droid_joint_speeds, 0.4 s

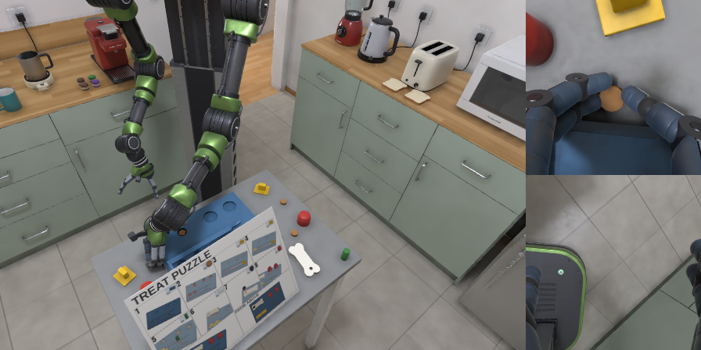R joints 1 -30 95 30 -62 55, 278 -205 720, 32 -22 -92, 21 -93 29, 126, tips 0 -75 146, 12 74 147, -12 74 147. L joints -10 28 56 37 -88 43, 655 34 870, 38 -18 -91, -70 -70 -15, 12, tips 0 16 144, 12 -10 144, -12 -17 146. Torso joints 727. Base. Camera 1149 434 1826, -70 -9 -71, -16 99 4

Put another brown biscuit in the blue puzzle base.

[0.00, 0.00, 0.00, 0.00, 0.00, 0.00, 0.00, 0.000, 0.000, 0.000, 0.000, 0.000, 0.000, 0.000, 0.000, 0.000, 0.02, -0.17, 0.48, 0.00, 0.02, 0.54, 1.00, 0.000, 0.015, 0.007, 0.000, -0.011, 0.005, 0.000, -0.008, 0.004, 0.000, 0.000, 0.000, 0.000]
